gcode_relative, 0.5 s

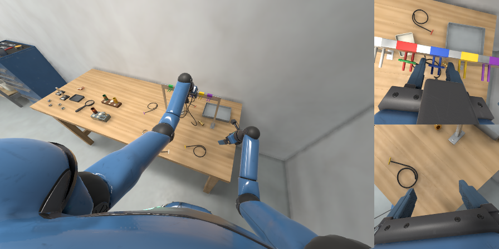R 586 -141 163, 32 37 -87, 72 -69 -2, 94. L 805 135 306, 52 -10 -85, -16 -99 2, 47. Base. Head 12 52. Camera 104 16 877, 60 13 -79, 22 -98 0

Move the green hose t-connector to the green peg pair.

T2 G91 G1 X-11.6 Y1.4 Z7.1
